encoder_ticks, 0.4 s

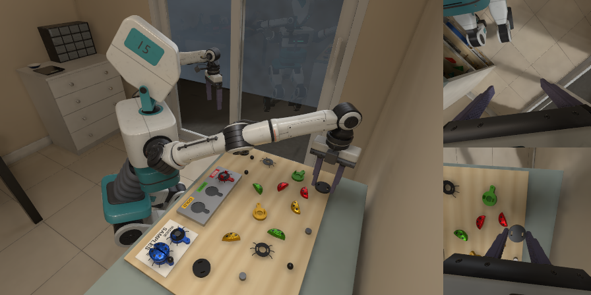R joints -50 142 25 25 -45 104 -56, 505 -567 98, 0 0 -100, 49 -87 0, 49. L joints 126 40 -99 93 -62 103 -126, 440 200 89, 0 0 -100, 0 100 0, 128. Torso joints 103. Base. Camera -47 -956 672, 34 74 -58, 91 -42 -1
1477,3659,2329,2327,1542,3227,1416,49,3483,2500,916,3103,1347,3216,612,128,103,0,0,2048

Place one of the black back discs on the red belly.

1543,3636,2312,2439,1528,3196,1482,39,3484,2503,917,3107,1348,3215,614,128,103,0,0,2049
